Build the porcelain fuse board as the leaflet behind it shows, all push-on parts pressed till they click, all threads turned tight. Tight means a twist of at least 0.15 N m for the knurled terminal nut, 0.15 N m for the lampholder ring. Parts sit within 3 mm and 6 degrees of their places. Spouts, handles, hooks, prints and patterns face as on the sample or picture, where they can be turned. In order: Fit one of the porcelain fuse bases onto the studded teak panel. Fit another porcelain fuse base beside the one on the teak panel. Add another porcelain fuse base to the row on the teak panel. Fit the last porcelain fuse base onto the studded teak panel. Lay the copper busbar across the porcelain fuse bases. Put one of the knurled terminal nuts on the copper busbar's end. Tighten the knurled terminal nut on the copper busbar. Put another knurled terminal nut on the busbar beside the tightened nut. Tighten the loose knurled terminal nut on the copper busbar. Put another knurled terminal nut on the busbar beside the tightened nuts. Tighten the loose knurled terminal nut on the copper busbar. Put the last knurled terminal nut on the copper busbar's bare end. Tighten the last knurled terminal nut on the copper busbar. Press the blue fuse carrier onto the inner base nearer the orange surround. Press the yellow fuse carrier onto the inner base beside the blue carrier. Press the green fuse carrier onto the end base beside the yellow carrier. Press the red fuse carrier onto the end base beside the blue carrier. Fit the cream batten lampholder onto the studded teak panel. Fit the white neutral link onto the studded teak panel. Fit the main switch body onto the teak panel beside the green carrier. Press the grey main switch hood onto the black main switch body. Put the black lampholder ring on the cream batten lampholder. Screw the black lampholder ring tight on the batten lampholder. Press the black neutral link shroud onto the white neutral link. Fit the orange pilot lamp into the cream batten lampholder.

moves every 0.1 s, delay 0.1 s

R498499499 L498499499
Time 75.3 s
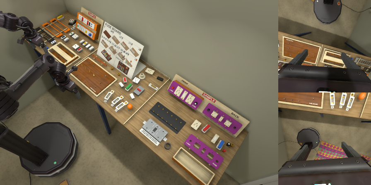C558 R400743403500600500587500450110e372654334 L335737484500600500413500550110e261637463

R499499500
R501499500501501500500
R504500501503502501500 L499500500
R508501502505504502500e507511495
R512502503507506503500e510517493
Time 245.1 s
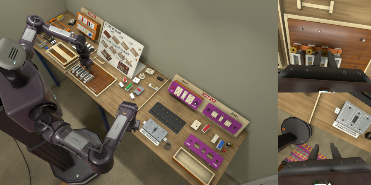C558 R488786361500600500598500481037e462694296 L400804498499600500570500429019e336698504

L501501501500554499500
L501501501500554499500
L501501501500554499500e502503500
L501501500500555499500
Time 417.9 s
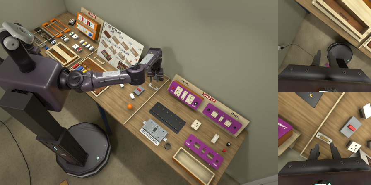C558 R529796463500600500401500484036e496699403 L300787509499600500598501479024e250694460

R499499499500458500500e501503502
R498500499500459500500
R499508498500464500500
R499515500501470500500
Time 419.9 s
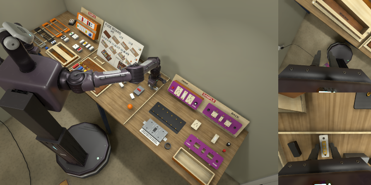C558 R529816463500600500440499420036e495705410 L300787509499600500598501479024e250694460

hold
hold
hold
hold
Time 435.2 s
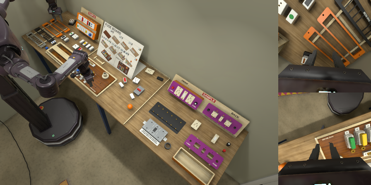C558 R409788449499600500447499585032e380698385 L313795641499600500400499508051e255703600

B483546452
B482550448
B483549449
B485544454
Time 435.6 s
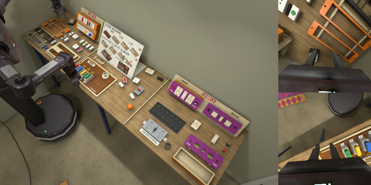C558 R386786444500600500461500592032e349698384 L320795649500600500403500523051e259703615

B488533465
B493519478
hold
hold
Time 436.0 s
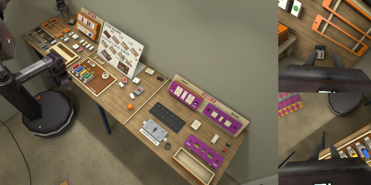C558 R376786443500600500468500595032e334698385 L326796652500600499405500530051e262703623

hold
hold
hold
hold
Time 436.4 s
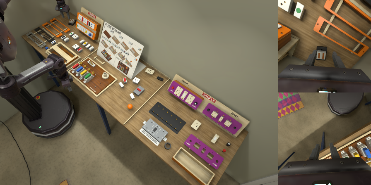C558 R377787442500600500468500595032e335698385 L326795651500600500404500530051e262703622

hold
hold
hold
hold
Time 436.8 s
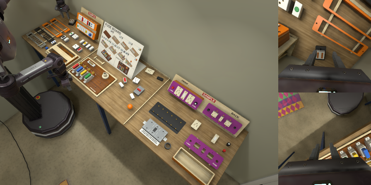C558 R377787442500600500468500595032e335698385 L326795651500600500404500530051e262703622

L510502509
L519507519
L518514516500499500500
L510518509
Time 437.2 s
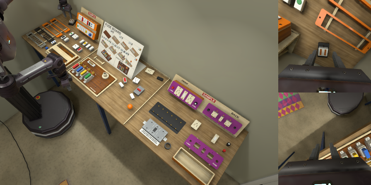C558 R377787442500600500468500595032e335698385 L332799657500600499404500529051e273706620

L503512503
L499503500501500499500
hold
hold
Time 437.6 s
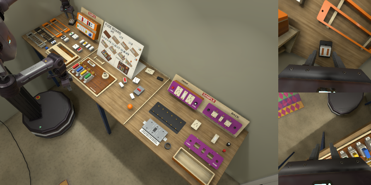C558 R377787442500600500468500595032e335698385 L333802658500600500404500529051e275707619

L499503504500501500500
L499508507500503500500
L499514504
L499518501
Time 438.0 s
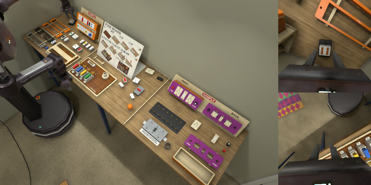C558 R377787442500600500468500595032e335698385 L333806660500600500405500531051e278710617

L499518499
L498515499
L499508499
hold
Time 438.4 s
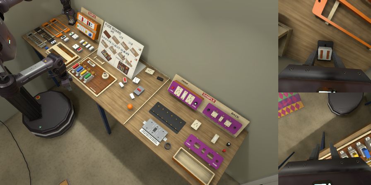C558 R377787442500600500468500595032e335698385 L333813661500600500405500531051e281714616

L499499498
L498499498500500500460
L498499499500500500460
L499499499500500500460
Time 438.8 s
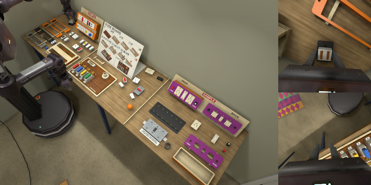C558 R377787442500600500468500595032e335698385 L333813660500600500405500531047e281714616

L499499498500500500460
L499499498500500500490
L498499499500500500490
L498499499500500500490
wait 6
L498499498
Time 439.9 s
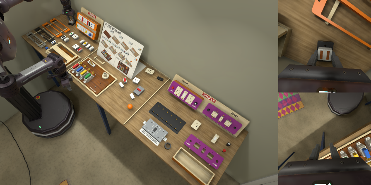C558 R377787442500600500468500595032e335698385 L333813661500600500405500531041e281714616

hold
hold
L498488498
L498476498
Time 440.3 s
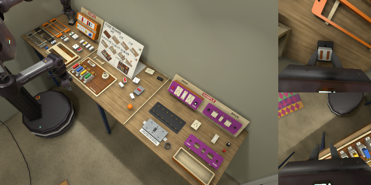C558 R377787442500600500468500595032e335698385 L333813660500600500405500531041e280714616

L499469499
L498467497
L495465490e486480507
L491467482
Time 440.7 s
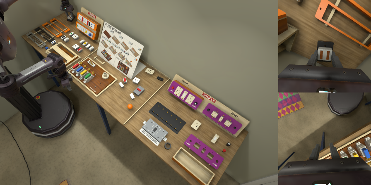C558 R377787442500600500468500595032e335698385 L332798659500600500405500531041e273705620

L488478478
L489490479
L494497487500500500500
hold
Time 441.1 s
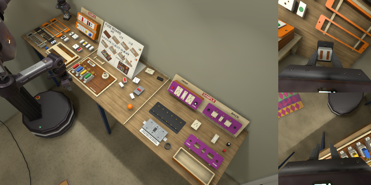C558 R377787442500600500468500595032e335698385 L328792651500600500405500531041e264702622

hold
hold
hold
hold
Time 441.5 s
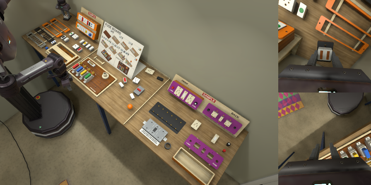C558 R377787442500600500468500595032e335698385 L329792651500600500405500531041e264702622

B499497501
B494488502
B488475503
B482463504
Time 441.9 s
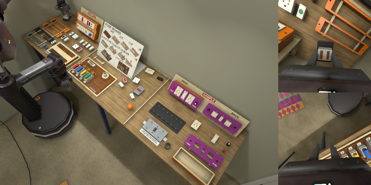C558 R377786439500600499467501594032e334698380 L327793648500600499405500531041e262702617

B478454504
B475448505
B474446506
L499501501 B475447506
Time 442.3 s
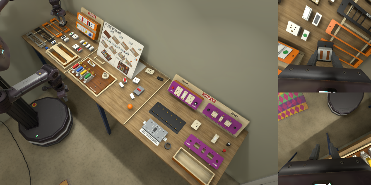C558 R374787414500600500466500594032e333698357 L322791622500600500404500529041e257702593

B477452506
B480460505
B485470503
B491482502
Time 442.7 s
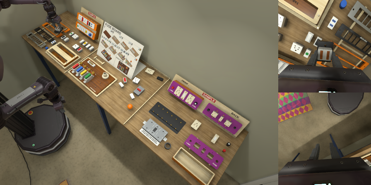C558 R373787398500600500464500593032e333698342 L318792605500600501404500528041e254702576

B498493501
B504494501
B510487503
B516477505
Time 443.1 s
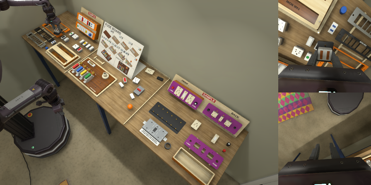C558 R375786395500600499464501593032e336698336 L318793602500600500404500527041e256702569

B521468506
B525459507
B528453508
B532449510
